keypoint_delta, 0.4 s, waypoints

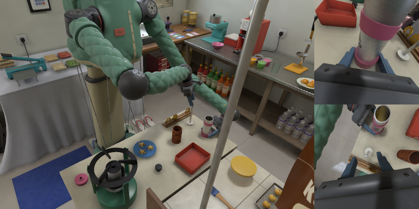R 236 769 1101, 32 94 -9, -27 0 -96, 57. L 334 936 999, -83 40 -39, -43 -1 90, 62. Camera 956, 1 59 81, 100 -2 0

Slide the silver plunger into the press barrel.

R513537496496499484505499516 L500500500505500491496500509
